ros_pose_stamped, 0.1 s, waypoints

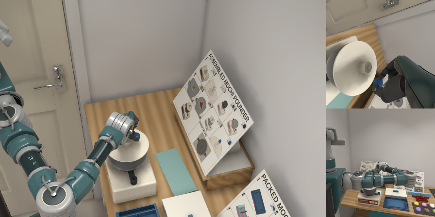R 440 -265 267, 52 -13 -84, 8 99 -10, 7, tips 19 31 124, 15 62 125, 7 45 63, -10 43 56, -22 42 51. Base. Camera -43 -1171 1449, 39 58 -71, 85 -53 3
pose: {position: {x: 0.4399, y: -0.2653, z: 0.2671}, orientation: {x: 0.027, y: 0.960, z: -0.058, w: 0.274}}
gripper: {position: 0.0070}
thumb: {thumb_x: 0.0188, thumb_y: 0.0313, thumb_z: 0.1237}
index: {index_x: 0.0155, index_y: 0.0616, index_z: 0.1247}
middle: {middle_x: 0.0068, middle_y: 0.0451, middle_z: 0.0627}
ring: {ring_x: -0.0097, ring_y: 0.0429, ring_z: 0.0558}
little: {little_x: -0.0220, little_y: 0.0419, little_z: 0.0508}
base: {forward: 0.0000, left: 0.0000, turn_left: 0.000}

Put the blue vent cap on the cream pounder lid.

pose: {position: {x: 0.4150, y: -0.2334, z: 0.2671}, orientation: {x: 0.002, y: 0.960, z: -0.050, w: 0.275}}
gripper: {position: 0.0000}
thumb: {thumb_x: 0.0177, thumb_y: 0.0473, thumb_z: 0.1187}
index: {index_x: 0.0184, index_y: 0.0457, index_z: 0.1197}
middle: {middle_x: 0.0069, middle_y: 0.0451, middle_z: 0.0617}
ring: {ring_x: -0.0098, ring_y: 0.0431, ring_z: 0.0557}
little: {little_x: -0.0220, little_y: 0.0429, little_z: 0.0498}
base: {forward: -0.0002, left: -0.0003, turn_left: 0.000}
